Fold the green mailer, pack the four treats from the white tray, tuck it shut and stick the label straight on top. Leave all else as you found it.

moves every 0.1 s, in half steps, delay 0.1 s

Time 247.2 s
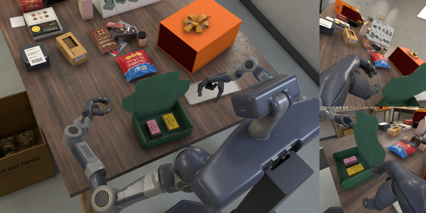C555 R589837501475581447409500542061t515509624i523585625m507585625r490540566l479539559e687813473 L477830477581538544548500412023t515472624i523434626m506434625r490460566l478461560e487809364

hold
R501498496
hold
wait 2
B499504495
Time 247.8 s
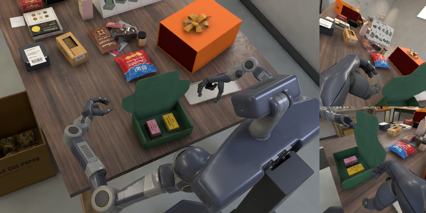C555 R589837501475581447409500542061t515509624i523585625m507585625r490540566l479539559e687813473 L477830477581538544548500412023t515472624i523434626m506434625r490460566l478461560e487809364

B496515481
B492530463
B488543449
B487549443
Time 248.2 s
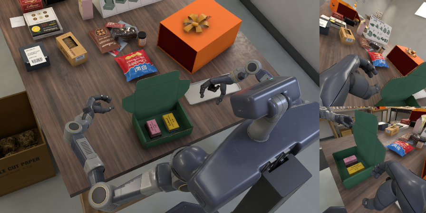C555 R593837496471581448413500549061t515509624i523585625m507585625r490540566l479539559e688813455 L480830480584538538541500409023t515472624i523434626m506434625r490460566l478461560e477809366

B488547445
B490538454
B493524470
B498509488
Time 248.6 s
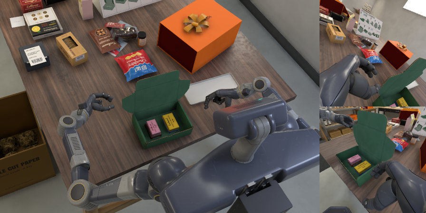C555 R595836480464581454421500562061t515509624i523585625m507585625r490540566l479539559e685813430 L480830481589537525527501404023t515472624i523434626m506434625r490460566l478461560e464808371

hold
hold
hold
hold
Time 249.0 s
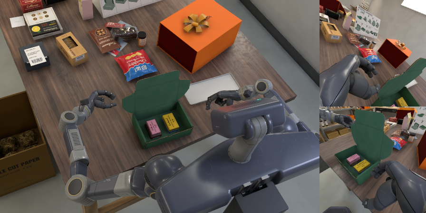C555 R597837481463581454422500562061t515509624i523585625m507585625r490540566l479539559e685813430 L482830484589538524525500403023t515472624i523434626m506434625r490460566l478461560e464808371

hold
hold
hold
hold
